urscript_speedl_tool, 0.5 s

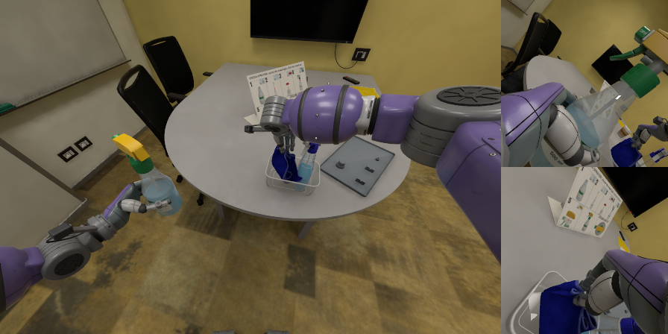R 124 410 457, 25 97 -7, 26 0 97, 0, tips 20 40 124, 23 56 127, 5 46 124, -12 47 122. L -235 387 260, 93 14 34, 35 0 -94, 61, tips 15 -11 124, 20 -88 127, 4 -86 125, -13 -88 121. Base. Head 0 48. Camera 589, 0 74 67, 100 0 0

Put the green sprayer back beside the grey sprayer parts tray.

speedl(in_tool([0.032, 0.000, 0.137, 0.00, 0.00, 0.00]), a=5) # right
rq_move(255) # right
set_thumb([0.000, 0.000, 0.000]) # right
set_index([0.000, 0.000, 0.000]) # right
set_middle([0.000, 0.000, 0.000]) # right
set_ring([0.000, 0.000, 0.000]) # right
speedl(in_tool([0.000, 0.000, 0.000, 0.00, 0.00, 0.00]), a=5) # left
rq_move(134) # left
set_thumb([0.002, -0.001, 0.002]) # left
set_index([0.000, 0.000, 0.000]) # left
set_middle([0.000, 0.000, 0.000]) # left
set_ring([0.000, 0.000, 0.000]) # left
set_base([0.000, 0.000, 0.000])
set_head([0.00, 0.00])
